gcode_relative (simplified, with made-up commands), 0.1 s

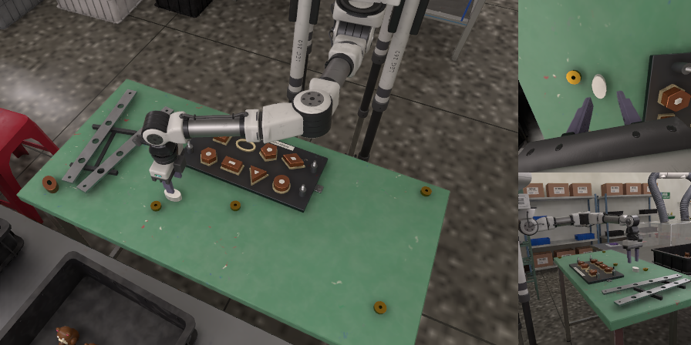R 675 -434 69, 0 1 -100, -100 9 0, 44. Base. Camera 1272 -89 1023, -57 -10 -81, -18 98 0

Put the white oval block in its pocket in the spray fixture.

G91 G1 X0.9 Y-1.3 Z-6.6 A0.0 B-0.1 C-0.4 S43.8
